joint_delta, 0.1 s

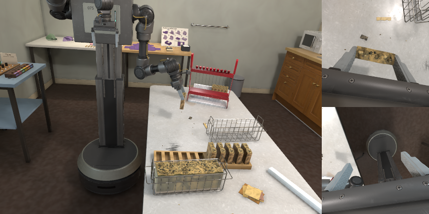R joints 129 -8 -98 121 -57 26 -137, 314 43 494, 0 0 -100, 0 -100 0, 110. L joints -8 -5 55 128 -52 -97 71, 266 520 183, 12 44 -89, 96 -27 0, 78. Torso joints 896. Base. Camera 1580 243 750, -89 9 -44, 7 100 7

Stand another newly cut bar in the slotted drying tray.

R502499504506500499508500 L500495506506504503490488 B544498441
